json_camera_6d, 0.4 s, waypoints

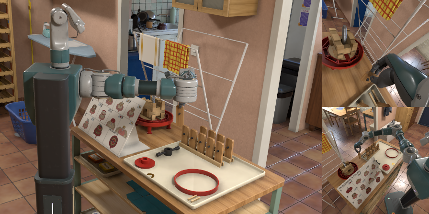R 106 -11 2087, -19 91 38, 30 -31 90, 6, tips 15 33 124, 24 54 125, 5 55 125, -10 41 58, -21 41 52. Base. Camera 903, 5 -94 -35
{"arm": {"position": [0.106, -0.011, 2.087], "rotation": [-0.934, -0.283, 0.218, 0.304, -0.312, 0.900], "gripper": 0.006, "thumb": [0.015, 0.033, 0.124], "index": [0.024, 0.054, 0.125], "middle": [0.005, 0.055, 0.125], "ring": [-0.010, 0.041, 0.058], "little": [-0.021, 0.041, 0.052]}, "base": [0.000, 0.000, 0.000]}

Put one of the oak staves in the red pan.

{"arm": {"position": [0.040, -0.039, 2.128], "rotation": [-0.964, -0.126, -0.232, -0.175, -0.351, 0.920], "gripper": 0.000, "thumb": [0.016, 0.052, 0.118], "index": [0.022, 0.046, 0.122], "middle": [0.005, 0.045, 0.120], "ring": [-0.010, 0.043, 0.055], "little": [-0.021, 0.041, 0.051]}, "base": [0.000, 0.000, -0.001]}
